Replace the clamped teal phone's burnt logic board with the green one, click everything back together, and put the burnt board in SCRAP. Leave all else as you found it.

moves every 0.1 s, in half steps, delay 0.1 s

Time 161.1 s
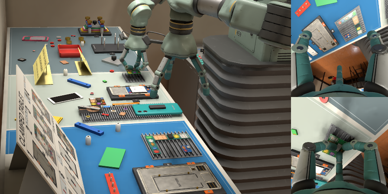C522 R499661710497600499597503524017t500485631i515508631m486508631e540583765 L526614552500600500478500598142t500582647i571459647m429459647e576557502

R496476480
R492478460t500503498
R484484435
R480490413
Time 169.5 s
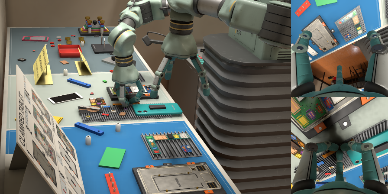C522 R494666637512599503570494429007t500488632i510505633m490506633e502599703 L526614551500600500478500598142t500582647i571459647m429459647e576556502

Rt500505500i495497500m505497500
Rt500506499m505496499
Rt500502499i498499499m502498498
Rt500505496i495497496m506495495
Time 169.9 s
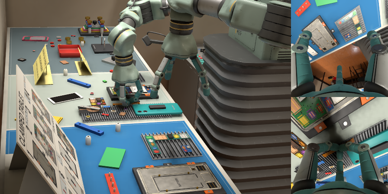C522 R494666637512599503570494429001t500490635i505503634m492506635e502599703 L526614551500600500478500598142t500582647i571459647m429459647e576556502

Rt500507495i492496494m508494493
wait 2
R502492504
R502484504
R501470502
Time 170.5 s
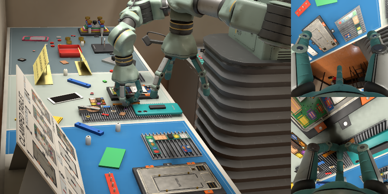C522 R494666637512599503570494429000t500491634i504502633m492506634e502599703 L526614551500600500478500598142t500582647i571459647m429459647e576556502

R503464501
R503470501
hold
hold
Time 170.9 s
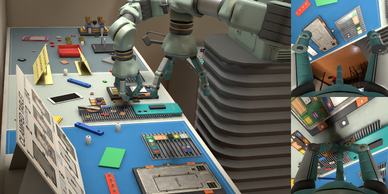C522 R494661637512599503570494429000t500491634i504502633m492506634e502596704 L526614551500600500478500598142t500582647i571459647m429459647e576556502

hold
R502490504499502503500
R503484507
R508478520500504504500
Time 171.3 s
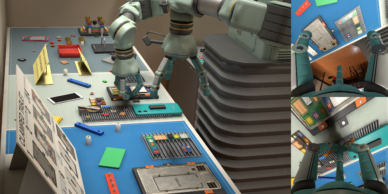C522 R494660637512599503570494429000t500491634i504502633m492506634e502596704 L526614551500600500478500598142t500582647i571459647m429459647e576556502

R512480536500504504500
R518486562498504505500
R523492583498504505500
R529496598498504505500
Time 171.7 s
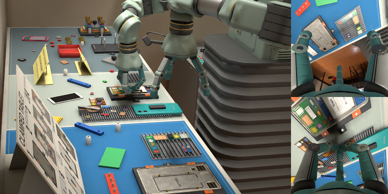C522 R496657644509600502568496427000t500491634i504502633m492506634e503594710 L526614551500600500478500598142t500582647i571459647m429459647e576556502

R531498602498504505500
R527498593500504504500
R523500577500504504500
R517508552500504504500
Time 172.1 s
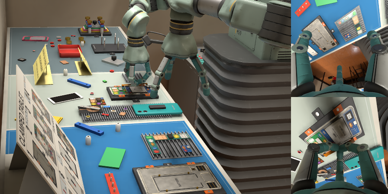C522 R501657662505600501566497425000t500491634i504502633m492506634e509593728 L526614552500600500478500598142t500582647i571459647m429459647e576556502

R510518530500504504500
R505524513500502504500
R504526505
R503518501
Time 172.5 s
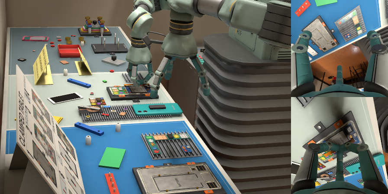C522 R502660667502600500565499424000t500491634i504502633m492506634e513595736 L526614552500600500478500598142t500582647i571459647m429459647e576556502

hold
hold
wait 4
R499496498
hold
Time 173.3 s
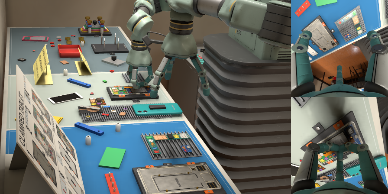C522 R502662667502600500565499424000t500491634i504502633m492506634e514596736 L526614552500600500478500598142t500582647i571459647m429459647e576556502

hold
R503498501
hold
R503498501500502500500
R503502501
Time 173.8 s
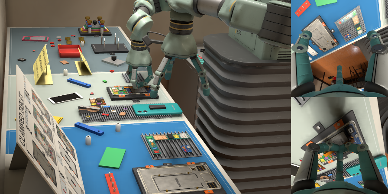C522 R502662667502600500565499424000t500491634i504502633m492506634e514596735 L526614552500600500478500598142t500582647i571459647m429459647e576556502

R503506501498502501500
R503510501498502501500
R503510501
R503510501
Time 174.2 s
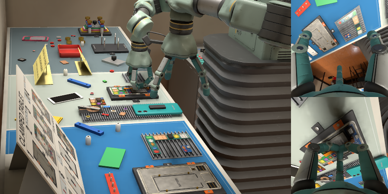C522 R502664667502600500564498423000t500491634i504502633m493506634e514597736 L526614552500600500478500598142t500582647i571459647m429459647e576556502

R504510500
R505514502
R506518504500500500500
R506520504
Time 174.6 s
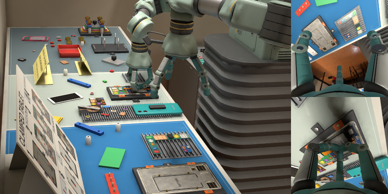C522 R502664667501600499564499423000t500491633i504502632m492506633e514598736 L527614552500600500478500598142t500582647i571459647m429459647e576556502

hold
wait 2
R505510502
R503502501
R502500499
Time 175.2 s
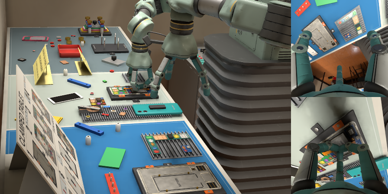C522 R502664667501600499564499423000t500491633i504502632m492506633e515598736 L526614551500600500478500598142t500582647i571459647m429459647e576556502

R500500500
hold
R501502502
R503502503
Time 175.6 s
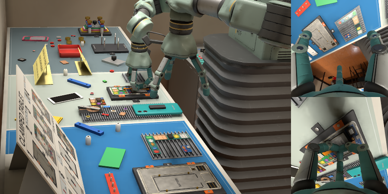C522 R502664667502600499564498423000t500491633i504502632m493506633e514598736 L526614552500600500478500598142t500582647i571459647m429459647e576556502

R505502502
hold
R507502501
R506502500
R506502498
R503502497
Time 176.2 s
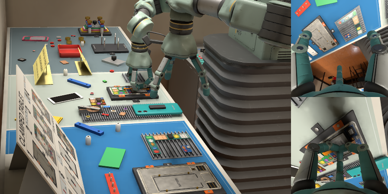C522 R502664667501600499564499423000t500491633i504502633m492506633e514598736 L526614552500600500478500598142t500582647i571459647m429459647e576556502

R501502497
hold
R500502500
hold
R503502501
R505508502
R505514502
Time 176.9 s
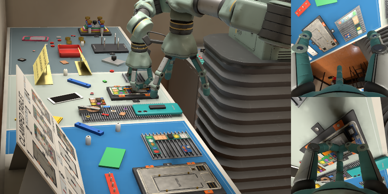C522 R502664667502600499564499423000t500491633i504502633m492506633e514598736 L526614552500600500478500598142t500582647i571459647m429459647e576556502

R508520503
R509524505
R509524505
hold
